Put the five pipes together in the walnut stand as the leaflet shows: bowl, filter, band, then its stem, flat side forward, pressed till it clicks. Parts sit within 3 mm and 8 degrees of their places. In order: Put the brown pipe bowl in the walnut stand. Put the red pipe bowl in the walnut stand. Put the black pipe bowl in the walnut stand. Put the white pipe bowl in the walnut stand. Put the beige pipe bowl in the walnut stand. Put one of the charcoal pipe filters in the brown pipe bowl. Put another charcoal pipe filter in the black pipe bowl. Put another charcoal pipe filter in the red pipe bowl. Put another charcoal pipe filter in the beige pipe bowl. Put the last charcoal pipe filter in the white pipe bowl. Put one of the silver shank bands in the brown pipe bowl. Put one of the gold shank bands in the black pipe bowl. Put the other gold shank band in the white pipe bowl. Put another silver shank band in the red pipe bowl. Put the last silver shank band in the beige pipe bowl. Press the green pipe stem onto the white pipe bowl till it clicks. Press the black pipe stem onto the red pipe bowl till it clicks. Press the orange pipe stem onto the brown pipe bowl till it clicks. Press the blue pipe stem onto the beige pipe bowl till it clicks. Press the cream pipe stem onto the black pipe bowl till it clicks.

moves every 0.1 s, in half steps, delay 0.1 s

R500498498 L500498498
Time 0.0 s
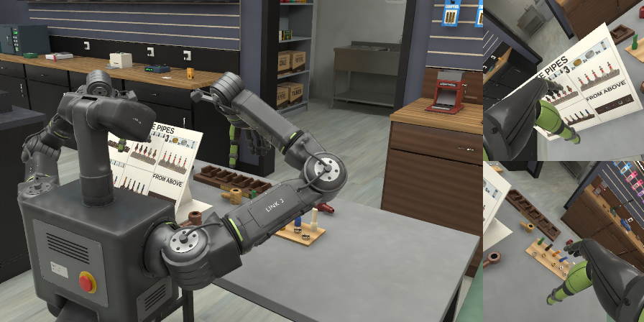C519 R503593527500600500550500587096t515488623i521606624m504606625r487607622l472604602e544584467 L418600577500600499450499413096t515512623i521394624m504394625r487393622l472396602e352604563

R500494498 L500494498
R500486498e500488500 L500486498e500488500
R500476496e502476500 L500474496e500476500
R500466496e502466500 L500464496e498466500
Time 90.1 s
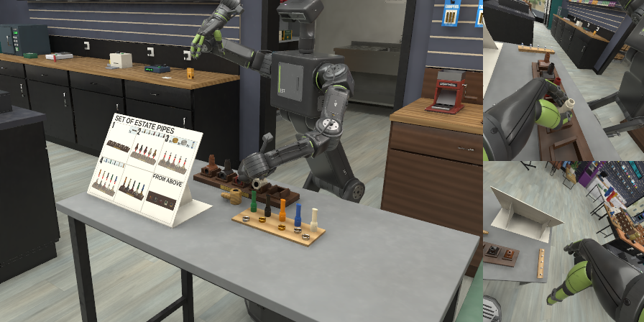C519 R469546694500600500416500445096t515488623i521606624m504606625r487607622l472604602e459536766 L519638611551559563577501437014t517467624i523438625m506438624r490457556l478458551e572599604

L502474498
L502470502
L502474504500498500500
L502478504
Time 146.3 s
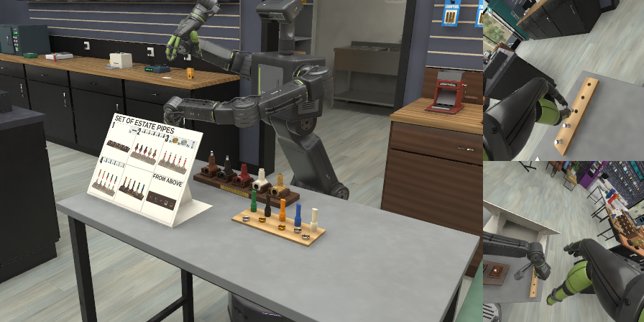C519 R448546678501600500417500444096t515488623i521606624m504606625r487607622l472604602e438536749 L433634676498600500541501409000t515462625i516442626m506456569r490459562l479460555e507583617

L569450447e547478425
L581462439e561486421
L585468435502500498500e571492423
L585470435e575490429
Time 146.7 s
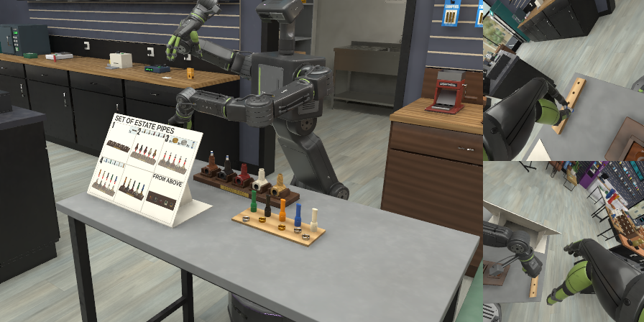C519 R448546677500600500417500444096t515488623i521606624m504606625r487607622l472604602e438536748 L446625665498600501541502409000t515462625i516442626m506456569r490459562l479460555e516580604

L585472435502502498500e579488435
L585472435
L587472435502500498500
L587474435502500498500
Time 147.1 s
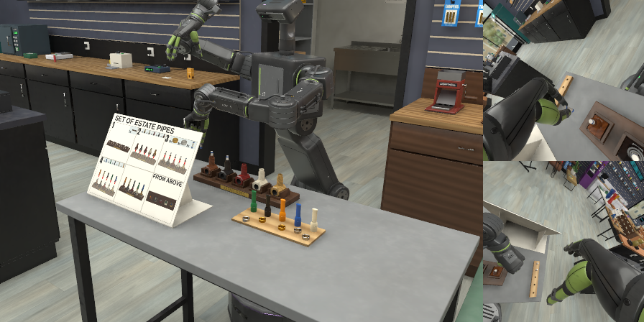C519 R448546677500600500417500444096t515488623i521606624m504606625r487607622l472604602e438536749 L464619651498600502540503409000t515462625i516442626m506456569r490459562l479460555e533577589

L585472435
L585472433502502498500e597484468
L585472435
L583476437
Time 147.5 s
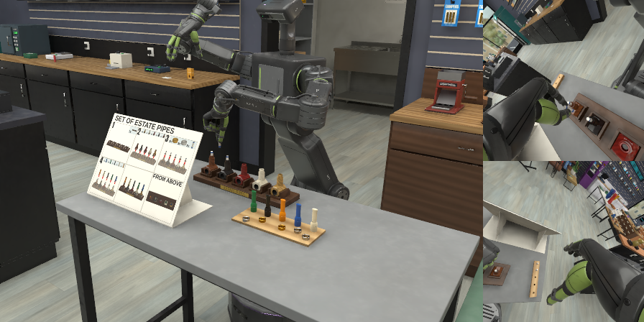C519 R448546677500600500417500444096t515488623i521606624m504606625r487607622l472604602e438536749 L485613635498600503540504408000t515462625i516442626m506456569r490459562l479460555e560574579

L581488437502500498500
L577504441
L561530455
L538548473
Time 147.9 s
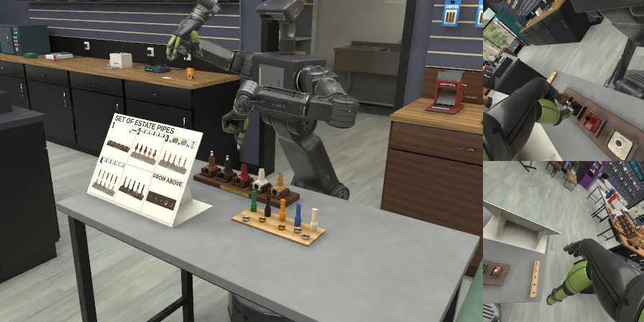C519 R448546677500600500417500444096t515488623i521606624m504606625r487607622l472604602e438536749 L500612624498600504540505408000t515462625i516442626m506456569r490459562l479460555e576573578

L520548488500502500500
L506534498
L500516502
hold
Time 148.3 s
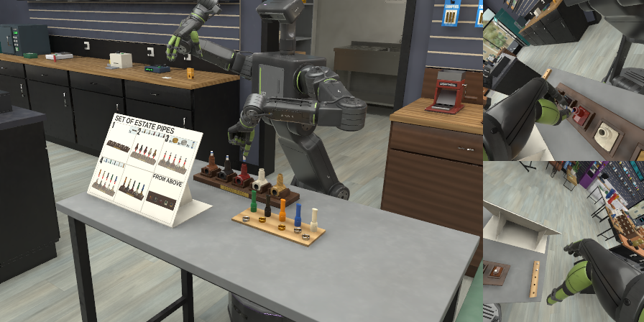C519 R448546677500600500417500444096t515488623i521606624m504606625r487607622l472604602e438536749 L504622621498600505539505408000t515462625i516442626m506456569r490459562l479460555e583576579

hold
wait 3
L500498504
hold
L500498504
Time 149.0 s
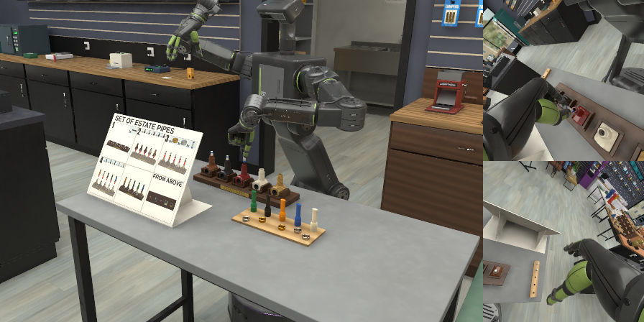C519 R448546677500600500417500444096t515488623i521606624m504606625r487607622l472604602e438536749 L504622622498600505539505408000t515462625i516442626m506456569r490459562l479460555e583576579

hold
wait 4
L500504506
L500510508500500498500
L500508508
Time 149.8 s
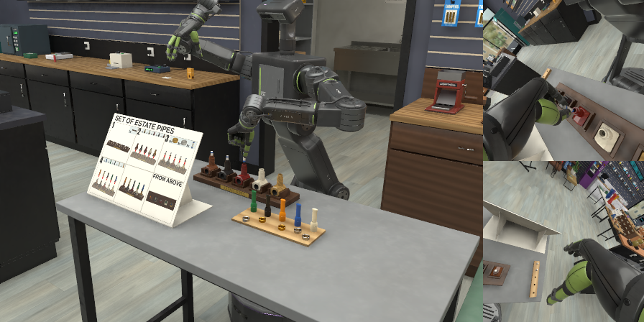C519 R448546677500600500417500444096t515488623i521606624m504606625r487607622l472604602e438536749 L503622622498600505539505408000t515462625i516442626m506456569r490459562l479460555e583576579

hold
hold
hold
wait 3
L502498502498500502500
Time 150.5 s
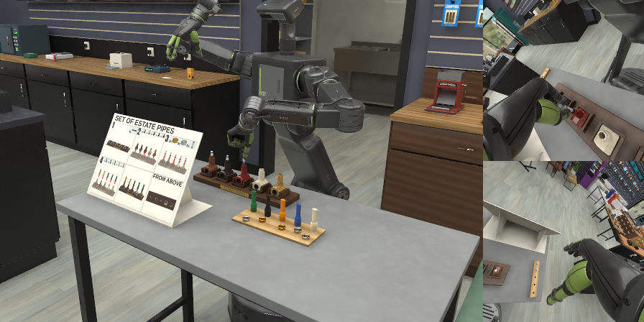C519 R448546677500600500417500444096t515488623i521606624m504606625r487607622l472604602e438536749 L503624623499600505539505408000t515462625i516442626m506456569r490459562l479460555e582577579

L502500502
L502504502e504494498
L502506500
L502506500
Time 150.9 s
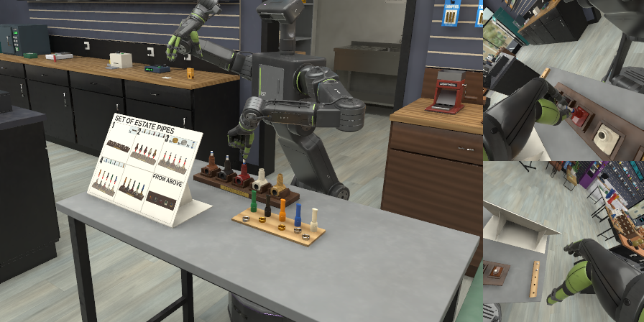C519 R448546677500600500417500444096t515488623i521606624m504606625r487607622l472604602e438536748 L503625622498600504539504408000t515462625i516442626m506456569r490459562l479460555e583576579

L502508502
L502512504
L500512504
L500512502
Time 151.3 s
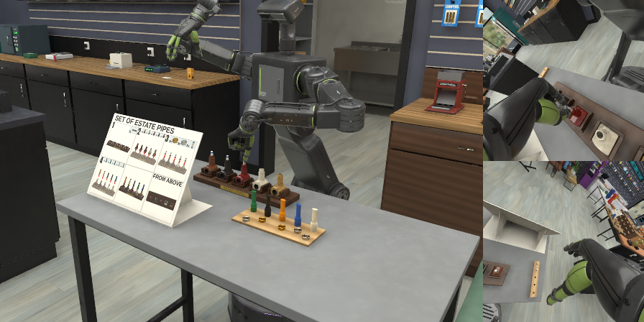C519 R448546677500600500417500444096t515488623i521606624m504606625r487607622l472604602e438536748 L504627623498600504539504408000t515462625i516442626m506456569r490459562l479460555e583577579

L502512502
L502508502
L502504502
hold
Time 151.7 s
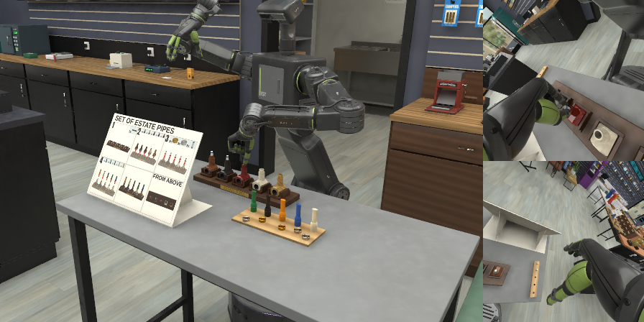C519 R448546677500600500417500444096t515488623i521606624m504606625r487607622l472604602e438536748 L503629622498600504539504408000t515462625i516442626m506456569r490459562l479460555e583578579

hold
L500498502
hold
hold
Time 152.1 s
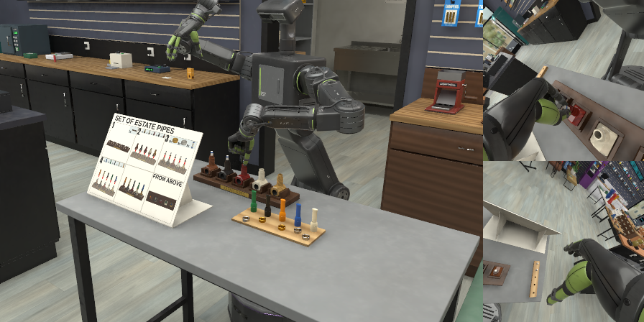C519 R448546677500600500417500444096t515488623i521606624m504606625r487607622l472604602e438536748 L503630622498600504539504408000t515462625i516442626m506456569r490459562l479460555e583578579

Lt500495499i500504499m500500499r500500499
Lt500498500i500501500m500500499
Lt500501500i500499500m500500501r500500501
Lt500503500i500497500m500500501r500500501
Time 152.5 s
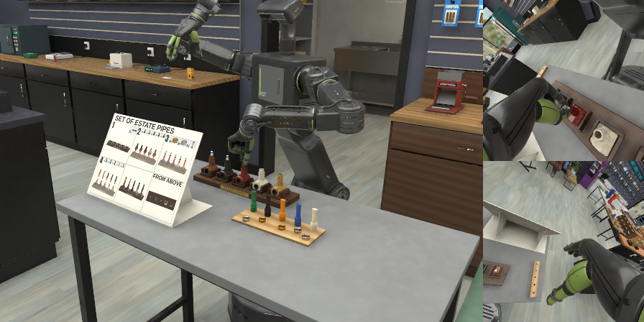C519 R448546677500600500417500444096t515488623i521606624m504606625r487607622l472604602e438536748 L503630622498600504539504408000t515462625i516441626m506456569r490459561l479460555e583578579

Lt500505499i499495499
Lt500504500
Lt500504500i500498500m500500501r500500501l500500501
Lm500500502r500500502l500501502
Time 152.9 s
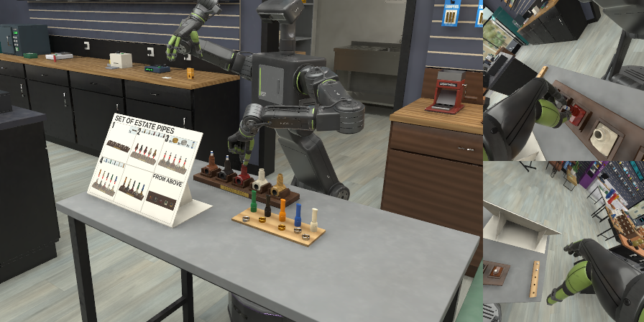C519 R448546677500600500417500444096t515488623i521606624m504606625r487607622l472604602e438536748 L503630622498600504539504408004t515467625i515437625m506456570r490459562l479460555e583578579

Lm500501503l500501503
Li500501500m500500502r500500502
Lm500500502r500500502l500500502
Lm500500502
Ll500500501
L502492502t500503500i499498500
L500468502
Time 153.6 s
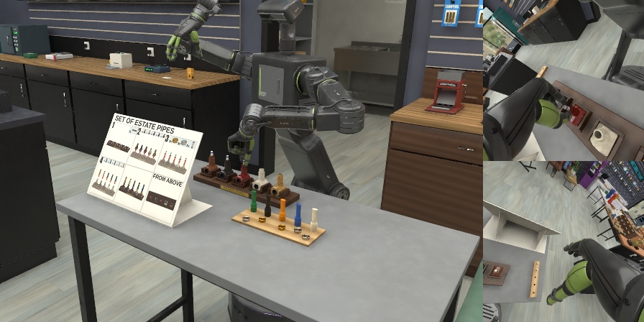C519 R448546677500600500417500444096t515488623i521606624m504606625r487607622l472604602e438536748 L503630622498600504539504408005t515468625i516438626m507457574r490459565l478461559e583578579

L494444506500498500500
L476438518498494500500i500499500
L451448531498490500500
L427472545500486500500
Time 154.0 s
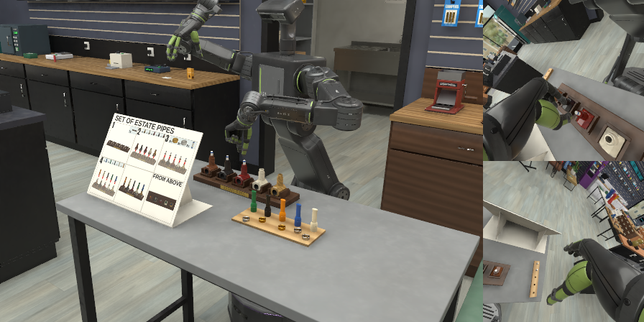C519 R448546677500600500417500444096t515488623i521606624m504606625r487607622l472604602e438536748 L500619625498600503542504409009t515471625i515436626m507457574r490459565l478461559e580576579

L413494555500482500500e404504504
L409508558498482500500e400504510
L407512558498482500500e402508516
L409514556498482500500e400504524
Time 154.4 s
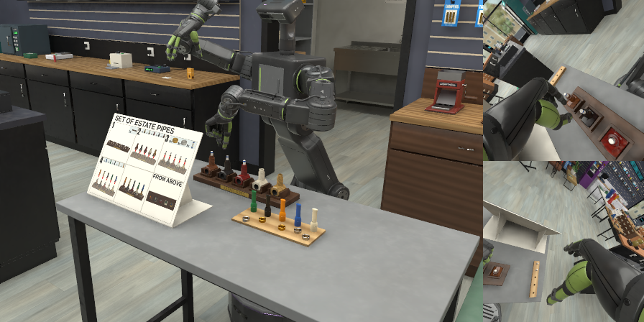C519 R448546677500600500417500444096t515488623i521606624m504606625r487607622l472604602e438536748 L480618636499600502553503415009t515471625i515436626m507457574r490459565l478461559e561576579

L411512556498482502500
L409512556500480502500
L407514556500480502500
L407514556498480502500
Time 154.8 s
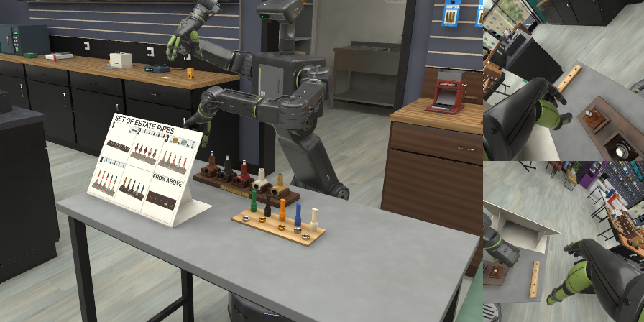C519 R448546677500600500417500444096t515488623i521606624m504606625r487607622l472604602e438536749 L460621647499600502565502424009t515471625i515436626m507457574r490459565l478461559e540577585

L409514556498482502500
L409516554498482502500e419500563
L411520554498482502500e423500569
L417528551498482502500e433510571
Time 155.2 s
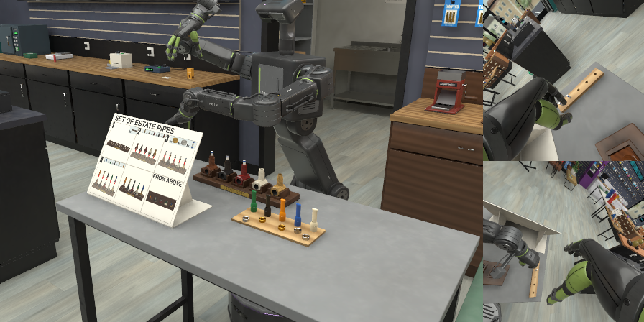C519 R448546677500600500417500444096t515488623i521606624m504606625r487607622l472604602e438536749 L440625659499600501574501433009t515471625i515436626m507457574r490459565l478461559e521578598

L427542543498484502500e445520569
L447556529498488502500e461526557
L468566517500492502500e479532542
L486554506
